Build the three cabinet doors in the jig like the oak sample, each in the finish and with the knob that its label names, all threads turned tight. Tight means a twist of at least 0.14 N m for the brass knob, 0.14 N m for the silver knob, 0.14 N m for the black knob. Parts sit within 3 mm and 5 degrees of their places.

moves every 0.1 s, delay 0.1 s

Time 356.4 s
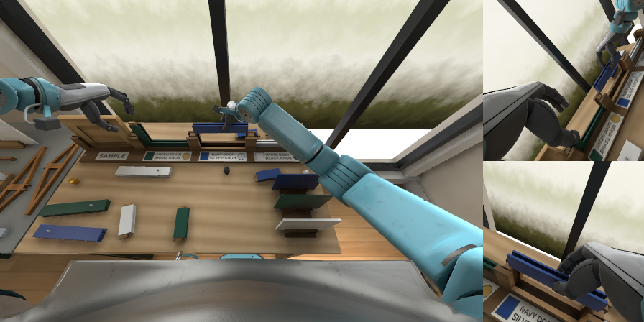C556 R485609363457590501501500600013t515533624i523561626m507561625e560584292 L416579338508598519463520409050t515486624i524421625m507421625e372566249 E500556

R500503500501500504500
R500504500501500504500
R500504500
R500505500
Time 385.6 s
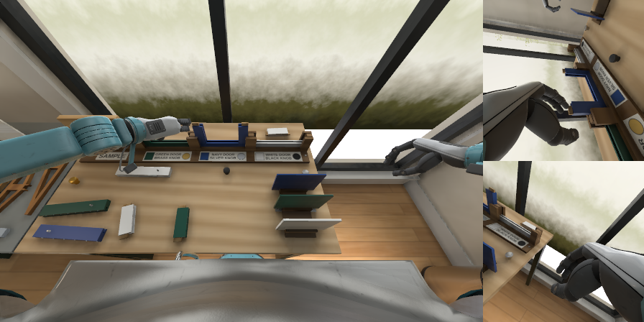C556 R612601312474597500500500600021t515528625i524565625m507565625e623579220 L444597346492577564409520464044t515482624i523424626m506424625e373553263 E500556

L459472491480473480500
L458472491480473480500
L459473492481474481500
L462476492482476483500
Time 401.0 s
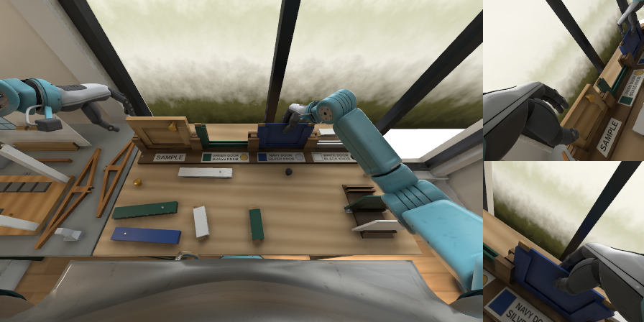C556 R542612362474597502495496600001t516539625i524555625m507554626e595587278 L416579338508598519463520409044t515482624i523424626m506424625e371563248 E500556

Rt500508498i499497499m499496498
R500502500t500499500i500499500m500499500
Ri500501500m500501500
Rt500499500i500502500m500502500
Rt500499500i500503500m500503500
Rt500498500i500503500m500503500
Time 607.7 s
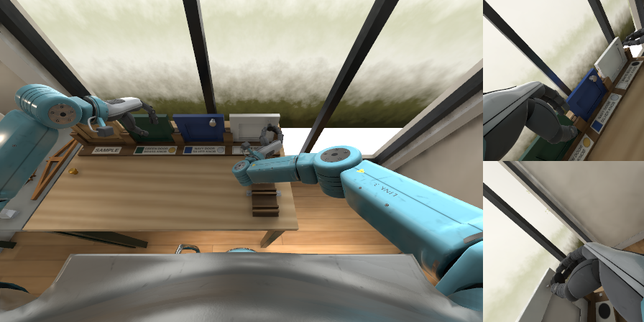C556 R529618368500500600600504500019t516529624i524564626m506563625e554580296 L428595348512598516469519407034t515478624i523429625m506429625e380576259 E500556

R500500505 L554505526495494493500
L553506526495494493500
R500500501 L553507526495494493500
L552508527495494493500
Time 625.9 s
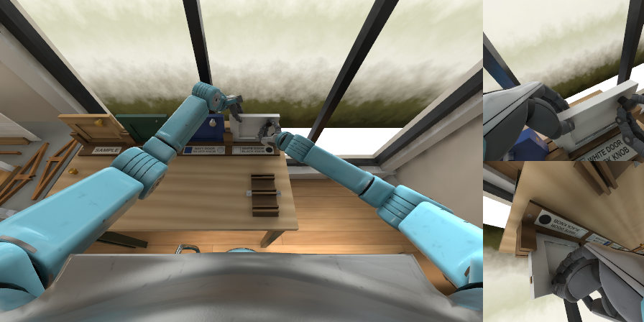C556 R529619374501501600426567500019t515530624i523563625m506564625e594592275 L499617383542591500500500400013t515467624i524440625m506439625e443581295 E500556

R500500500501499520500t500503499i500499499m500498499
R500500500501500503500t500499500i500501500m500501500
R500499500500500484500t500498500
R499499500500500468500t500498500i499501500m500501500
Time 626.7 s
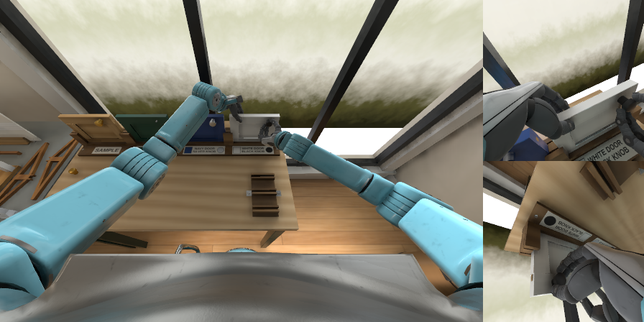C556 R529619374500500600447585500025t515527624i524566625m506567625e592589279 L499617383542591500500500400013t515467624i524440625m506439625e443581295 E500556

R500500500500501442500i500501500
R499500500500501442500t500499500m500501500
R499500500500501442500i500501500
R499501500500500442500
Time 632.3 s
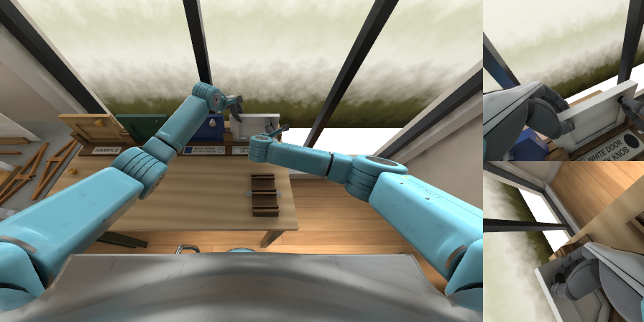C556 R529618374500500600535594500018t515530624i524562626m506563626e576583292 L499617383542591500500500400013t515467624i524440625m506439625e443581295 E500556

R500500501500500518500
R500500500500499507500
hold
hold
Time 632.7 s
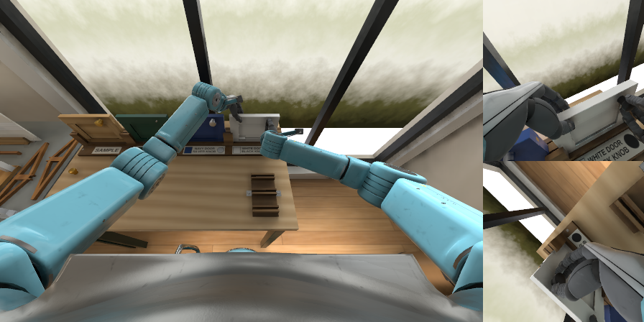C556 R529618374500500600505600500018t514530624i524562626m506564626e583584289 L499617383542591500500500400013t515467624i524440625m506439625e443581295 E500556

R500500501500500513500
R500500501500500527500
R500501500500500539500
R500501500500500546500t503517495i498492497m500491496
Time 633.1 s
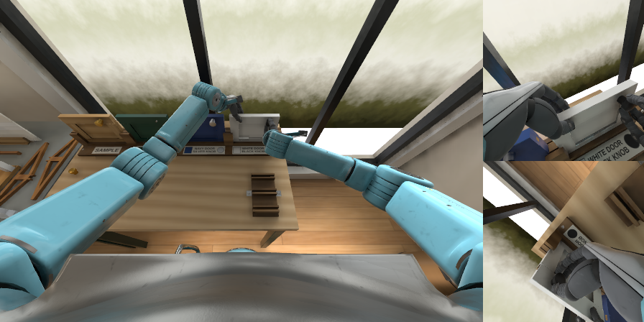C556 R529618374500500600486599500018t514530624i525562626m506564626e586585286 L499617383542591500500500400013t515467624i524440625m506439625e443581295 E500556

R500500500500500550500
R501500500500500549500
R501500500500500543500
R501500500501500535500t502513496i499494498m500493497
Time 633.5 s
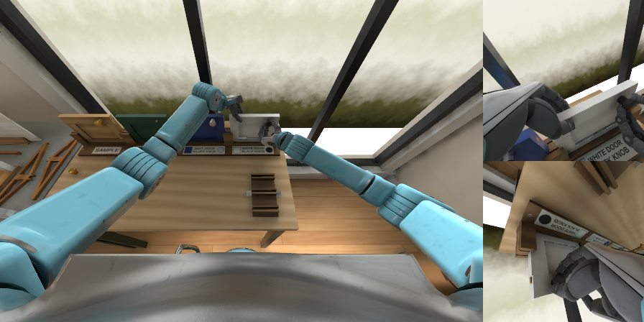C556 R529619374501501600426567500018t515530624i524562625m506564625e594591275 L499617383542591500500500400013t515467624i524440625m506439625e443581295 E500556

R500500500501500520500t501504499i500498499m500498499
R500500500501499503500t500499500i500501500m500501500
R500500501500499484500t500498500
R500500501500500469500t500498500i500502500m500501500
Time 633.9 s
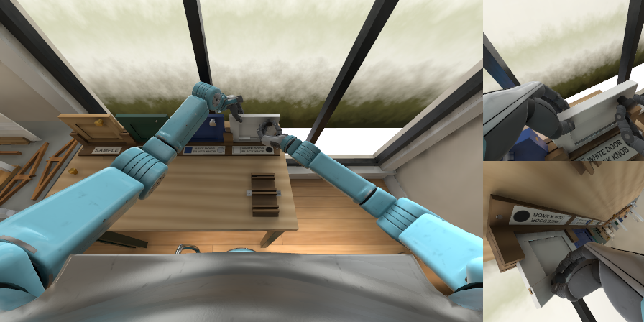C556 R529619374500500600409541500020t515529624i525564625m506565626e594595270 L499617383542591500500500400013t515467624i524440625m506439625e443581295 E500556

R499500501500500455500t500498500i500502500m500502500
R500500500500500446500t500496500i500504500m500504500e487482530
R500500500500500443500
R499500500500500442500t500498500
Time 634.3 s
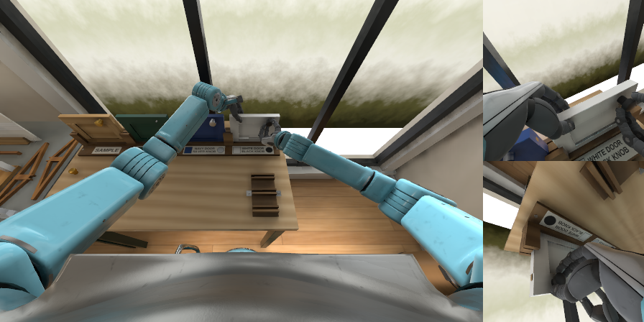C556 R529619374500500600448585500025t515526625i525566625m506567626e593587280 L499617383542591500500500400013t515467624i524440625m506439625e443581295 E500556

R499500500500500442500i499501500
R499500500500501442500
R499501500500501442500
R498500500500500442500
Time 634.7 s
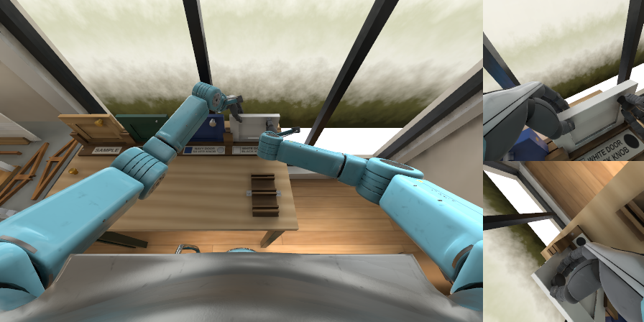C556 R530619374500500600528596501030t515524625i524569625m506569626e579582292 L499617383542591500500500400013t515467624i524440625m506439625e443581295 E500556

R499500500500500442500
R499500501500501443500t500504500i500497500m500496500
R499500500500501450500t500509500i500491500m500491500
R499500500500500461500t500503499i500498499m500498499
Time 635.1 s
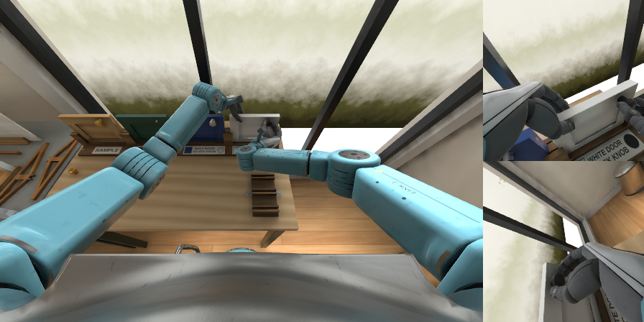C556 R529619374499500600591542501029t515525625i524568625m506569626e560581295 L499617383542591500500500400013t515467624i524440625m506439625e443581295 E500556

R500501500500500477500t501508498i500497499m500497498
R500501500500500490500t501513496i499496498m500496497
R500501500500500497500t501516496i499494499m500493498
R501501500500500502500t500514496
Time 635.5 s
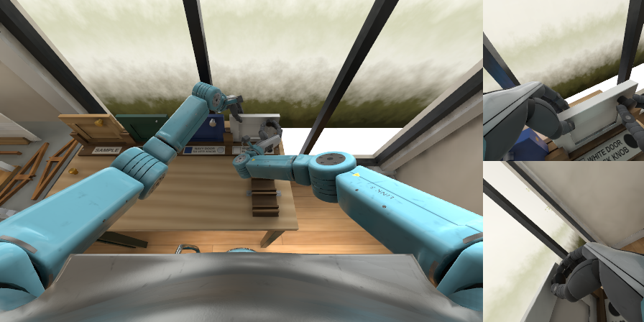C556 R529618374499500600600504501020t516529624i524564625m506565625e551582294 L499617383542591500500500400013t515467624i524440625m506439625e443581295 E500556

R501501500500500515500t500514496i499494498e512503499
R501501500500500531500i499493498
R501501500499500545500i499494498m499493497
R501501500499500555500
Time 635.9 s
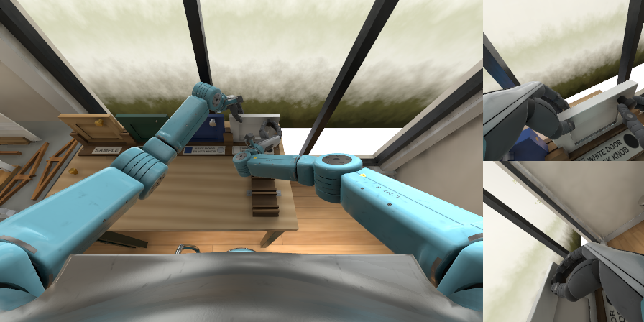C556 R529619374499499600597525501019t515530624i523563625m507564625e556583294 L499617383542591500500500400013t515468624i524440625m506439625e443581295 E500556

R501501500500500559500
R500501500500500559500
R500501500500500559500
R500501500499500560500
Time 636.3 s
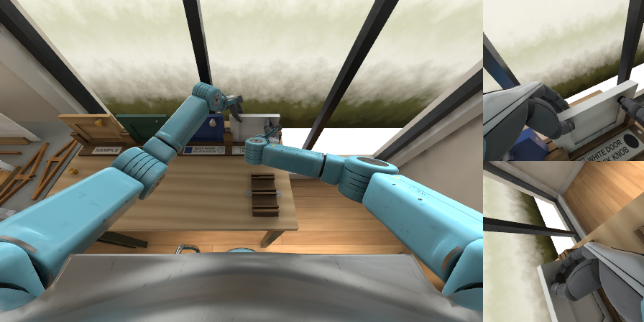C556 R529619374500499600549587501019t515530624i523563625m506564625e573584292 L499617383542591500500500400013t515468624i524440625m506439625e443581295 E500556

R500501500499499560500
R500501500500499560500
R500501500500500560500
R499500500500500558500
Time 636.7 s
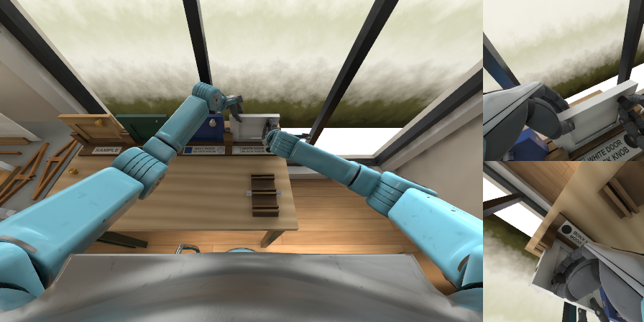C556 R529619374501500600465594500019t515530624i523563625m506564625e589588282 L499617383542591500500500400013t515467624i524440625m506439625e443581295 E500556

R500500500500499551500
R500500499501499541500t501511497i500496499m500496499
R500499500501500523500t500504499i500499499m500498499
R500499500500500505500t500499500i500501500m500500499
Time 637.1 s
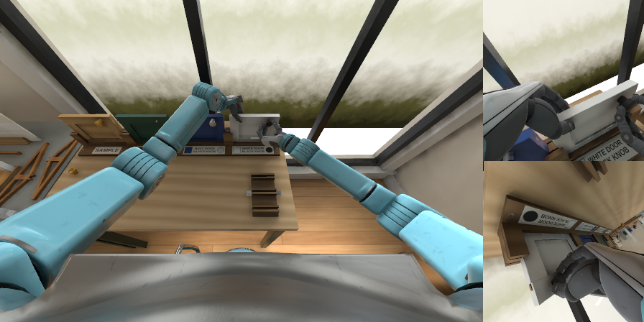C556 R529619374500500600411546500019t514530624i524563625m506564625e593594271 L499617383542591500500500400013t515467624i524440625m506439625e443581295 E500556

R500500500500500485500t500498500m500501500
R500500500500500469500t500498500i499501500m500501500
R499500500500500455500t500497500i500502500m500502500e496486523
R499500500500500446500i500502500m500502500
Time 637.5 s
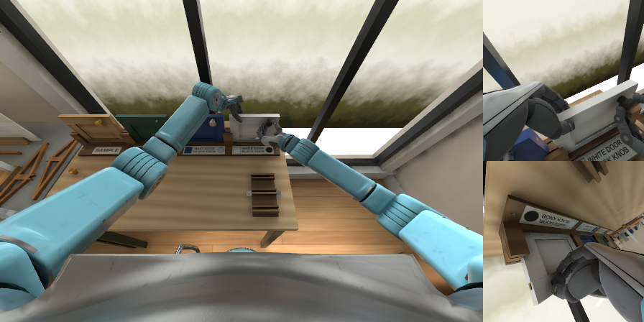C556 R529619374500500600419559500023t515528624i524565625m506566625e594593273 L499617383542591500500500400013t515467624i524440625m506439625e443581295 E500556

R499500500500500443500
R500500501500500442500t500499500
R500501501500500442500i500501500
R500500500500501442500t500499500
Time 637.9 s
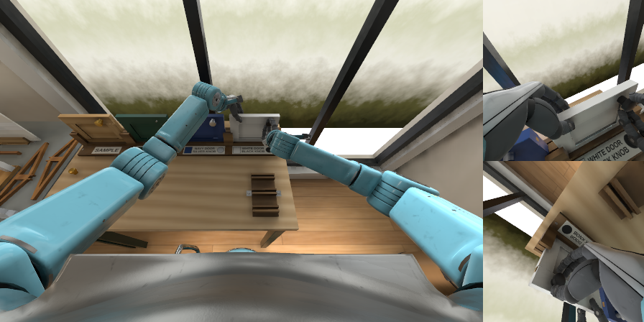C556 R529619374500499600487599501026t515526624i524567625m506568625e586586285 L499617383542591500500500400013t515467624i524440625m506439625e443581295 E500556

R499500500500501442500m500501500
R499500500500501442500
R499501500500501442500t501499500i500501500
R500500500500501444500t501502500i500499500m501498500
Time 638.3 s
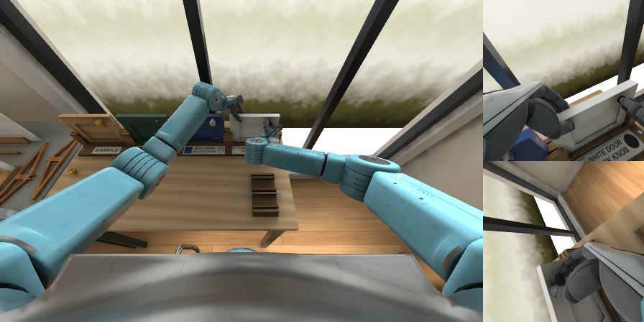C556 R529619374499499600566576501028t514525624i524568625m506569625e569582294 L499617383542591500500500400013t515467624i524440625m506439625e443581295 E500556

R500500500500500451500t501508500i500493500m501492500
R500500500500500460500t500501500i500499500m501500500
R500501500500500476500t500505499i500499500m500499500
R500501500500500490500t500510497i499499499m499499498
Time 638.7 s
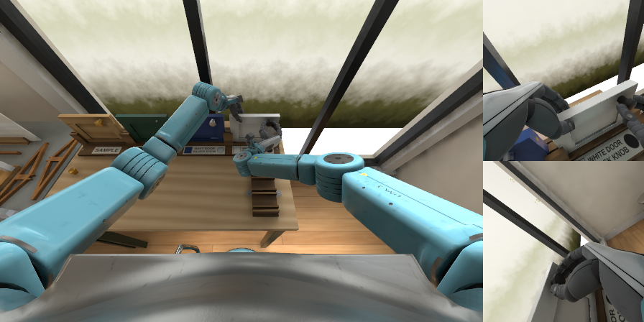C556 R529618374499499600599513501021t516528624i524564625m507565625e554582294 L499617383542591500500500400013t515467624i524440625m506439625e443581295 E500556

Rt501514496i499495499m499495498
R501501500500501501500
R501501500500501512500t501513497i500494499m500494499
R501501500499500525500
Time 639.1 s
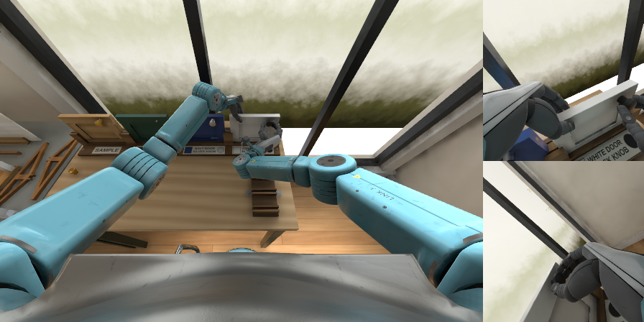C556 R529618374499499600600504501020t516530624i523565625m506565624e552583293 L499617383542591500500500400013t515468624i524440625m506439625e443581295 E500556

R502500501499500537500t501514496
R501500501500500545500i499494498
R501501500500500548500
R501501500500500548500
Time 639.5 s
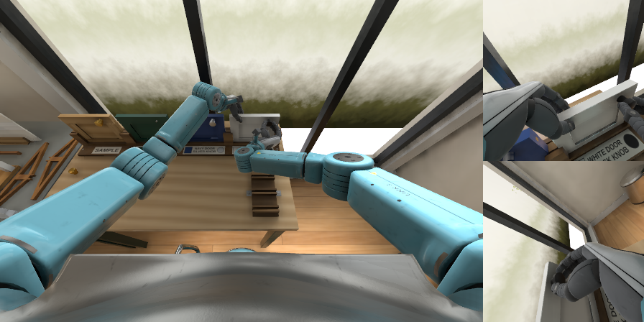C556 R529618374500500600587549500019t515530624i524564625m506564625e561582295 L499617383542591500500500400013t515468624i524440625m506439625e443581295 E500556

R501501500500500548500
R501501500500500547500
R501500500500500542500
R500500501500500534500
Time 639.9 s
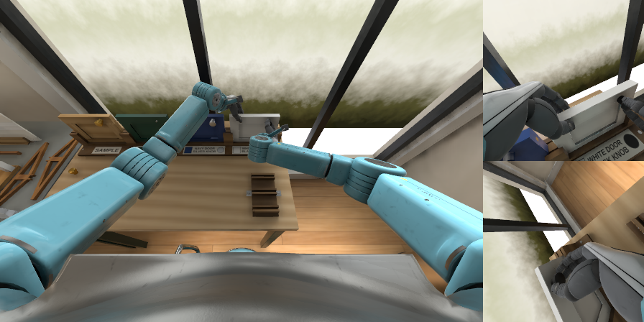C556 R529618374500499600537593501019t515530624i524564625m506564625e576584291 L499617383542591500500500400013t515468624i524440625m506439625e443581295 E500556

R500500501500500520500
hold
hold
R500501500500499514500
